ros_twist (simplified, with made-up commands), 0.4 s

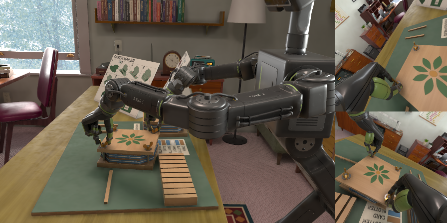R 479 -79 99, 3 21 -98, 99 -10 1, 4, tips 13 33 125, 16 60 126, 6 44 72, -10 41 64, -21 39 58. L 647 64 101, -1 0 -100, -81 59 1, 6, tips 34 -33 123, 15 -64 126, 7 -44 65, -10 -40 58, -22 -39 52. Base. Camera 447 991 508, -2 -95 -31, -100 1 2

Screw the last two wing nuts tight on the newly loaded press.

right_twist: {linear: {x: 0.000, y: 0.000, z: 0.000}, angular: {x: 0.00, y: 0.00, z: 0.00}}
right_gripper: {position: 0.000}
right_thumb: {thumb_x: 0.000, thumb_y: 0.000, thumb_z: 0.000}
right_index: {index_x: 0.000, index_y: 0.000, index_z: 0.000}
right_middle: {middle_x: 0.000, middle_y: 0.000, middle_z: 0.000}
right_ring: {ring_x: 0.000, ring_y: -0.001, ring_z: 0.003}
right_little: {little_x: 0.000, little_y: 0.000, little_z: 0.000}
left_twist: {linear: {x: -0.009, y: -0.007, z: -0.009}, angular: {x: 0.01, y: 0.01, z: 1.14}}
left_gripper: {position: 0.000}
left_thumb: {thumb_x: 0.018, thumb_y: -0.057, thumb_z: -0.018}
left_index: {index_x: 0.008, index_y: 0.044, index_z: -0.019}
left_middle: {middle_x: 0.000, middle_y: 0.001, middle_z: 0.009}
left_ring: {ring_x: -0.001, ring_y: 0.001, ring_z: 0.006}
left_little: {little_x: -0.001, little_y: -0.001, little_z: 0.006}
cmd_vel: {linear: {x: 0.000, y: 0.000}, angular: {z: 0.000}}
